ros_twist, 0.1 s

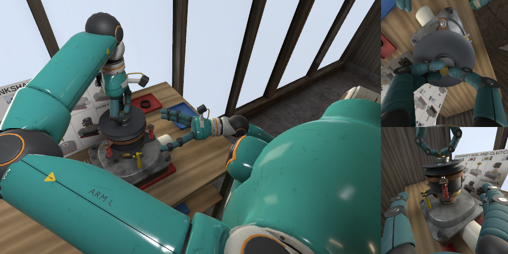R 421 16 216, 68 74 -5, 73 -68 -8, 126, tips 0 -81 143, 12 79 144, -12 79 144. L 501 103 279, -1 0 -100, -68 74 1, 8, tips 0 15 129, 12 -8 131, -12 -13 131. Base. Camera 72 326 708, 44 -55 -71, -74 -67 7

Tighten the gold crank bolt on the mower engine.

right_twist: {linear: {x: 0.000, y: 0.000, z: 0.000}, angular: {x: 0.00, y: 0.00, z: 0.00}}
right_gripper: {position: 0.126}
right_thumb: {thumb_x: 0.000, thumb_y: 0.000, thumb_z: 0.000}
right_index: {index_x: 0.000, index_y: 0.000, index_z: 0.000}
right_middle: {middle_x: 0.000, middle_y: 0.000, middle_z: 0.000}
left_twist: {linear: {x: 0.000, y: 0.000, z: 0.000}, angular: {x: 0.00, y: -0.01, z: 1.01}}
left_gripper: {position: 0.005}
left_thumb: {thumb_x: 0.000, thumb_y: 0.035, thumb_z: 0.015}
left_index: {index_x: 0.000, index_y: -0.020, index_z: 0.005}
left_middle: {middle_x: 0.000, middle_y: -0.045, middle_z: 0.020}
cmd_vel: {linear: {x: 0.000, y: 0.000}, angular: {z: 0.00}}
